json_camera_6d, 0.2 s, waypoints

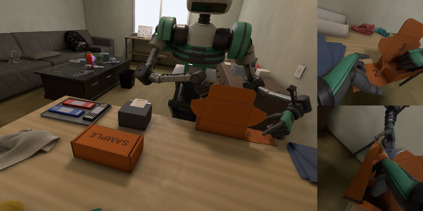R 250 82 737, -14 96 22, 97 18 -18, 27, tips 14 17 124, 15 74 125, 6 44 74, -10 40 66, -21 39 59. L 444 96 696, -83 37 43, 27 -40 87, 73, tips 19 9 124, 27 -114 121, 6 -44 74, -10 -40 66, -22 -39 59. Base. Camera 412, 8 -88 -46
{"right": {"position": [0.250, 0.082, 0.737], "rotation": [0.214, -0.187, 0.959, 0.966, 0.184, -0.180], "gripper": 0.027, "thumb": [0.014, 0.017, 0.124], "index": [0.015, 0.074, 0.125], "middle": [0.006, 0.044, 0.074], "ring": [-0.010, 0.040, 0.066], "little": [-0.021, 0.039, 0.059]}, "left": {"position": [0.444, 0.096, 0.696], "rotation": [-0.496, -0.836, -0.234, 0.269, -0.404, 0.874], "gripper": 0.073, "thumb": [0.019, 0.009, 0.124], "index": [0.027, -0.114, 0.121], "middle": [0.006, -0.044, 0.074], "ring": [-0.010, -0.040, 0.066], "little": [-0.022, -0.039, 0.059]}, "base": [0.000, 0.000, 0.000]}

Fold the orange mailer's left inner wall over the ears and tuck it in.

{"right": {"position": [0.247, 0.095, 0.742], "rotation": [0.214, -0.198, 0.957, 0.966, 0.186, -0.178], "gripper": 0.028, "thumb": [0.016, 0.019, 0.125], "index": [0.015, 0.079, 0.126], "middle": [0.006, 0.044, 0.074], "ring": [-0.010, 0.040, 0.066], "little": [-0.021, 0.039, 0.060]}, "left": {"position": [0.445, 0.098, 0.696], "rotation": [-0.496, -0.835, -0.237, 0.273, -0.409, 0.871], "gripper": 0.073, "thumb": [0.019, 0.009, 0.125], "index": [0.027, -0.114, 0.121], "middle": [0.006, -0.043, 0.075], "ring": [-0.010, -0.040, 0.066], "little": [-0.022, -0.038, 0.059]}, "base": [0.000, 0.000, 0.000]}
